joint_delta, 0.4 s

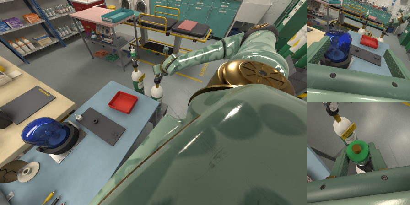R joints 96 94 -122 125 33 -64 -69, 419 -507 155, 67 -37 -64, -48 -88 0, 39. L joints -2 50 5 107 149 -67 124, 425 266 238, 41 -91 -7, -91 -42 4, 110. Torso joints 407. Base. Camera 89 -56 574, 36 -45 -82, -78 -63 0

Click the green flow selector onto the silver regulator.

R481476484474466518534484 L507500493499495503503500 B500500500
